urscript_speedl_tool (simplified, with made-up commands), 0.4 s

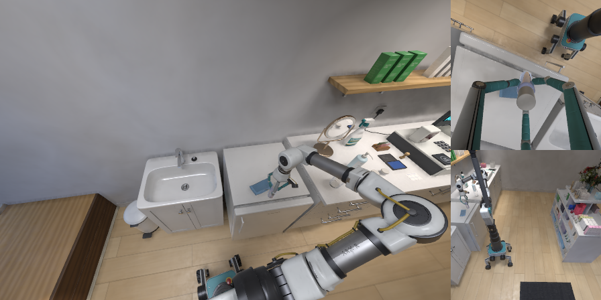R 276 807 401, 0 100 -1, -100 0 -3, 31, tips 0 -22 198, 20 11 199, -19 11 198. Base. Head -17 49. Camera 1854, 0 75 66, 100 1 0

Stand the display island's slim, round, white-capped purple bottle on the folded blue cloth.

speedl(in_tool([-0.167, 0.019, 0.071, 0.00, 0.00, 0.00]), a=5)
rq_move(231)
set_thumb([0.000, 0.000, 0.000])
set_index([0.000, 0.000, 0.000])
set_middle([0.000, 0.000, 0.000])
set_base([-0.001, 0.000, -0.002])
set_head([0.00, 0.00])
